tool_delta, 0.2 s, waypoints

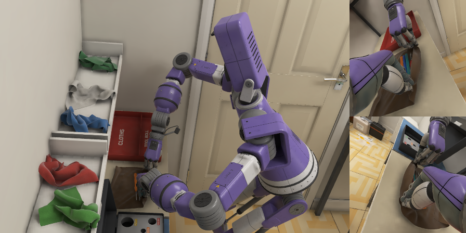R 27 1267 1322, -1 100 -3, -24 -3 -97, 0, tips 14 41 125, 23 46 124, 3 49 126, -13 47 122. L 4 1253 1161, -1 100 4, 27 4 -96, 0, tips 12 -42 124, 20 -49 125, 4 -47 125, -13 -47 122. Base. Camera 1305, 6 59 80, 100 -9 0

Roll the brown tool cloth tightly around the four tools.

R482503490500500500500t502519493i497492497m501493496r500500500 L493499503500500500500t506482493i499511496m501504498r500500500 B500500500
